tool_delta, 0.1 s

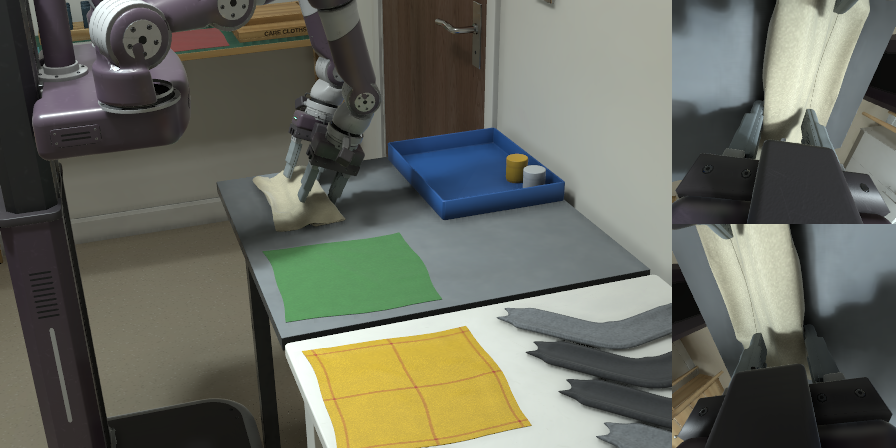R -71 739 1658, -42 91 2, 88 40 24, 48. L -104 740 1776, -35 91 -22, -89 -40 -24, 47. Base. Camera 766, -2 43 90, 100 5 0

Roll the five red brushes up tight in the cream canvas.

R500495502492500499505 L500506502507501501504
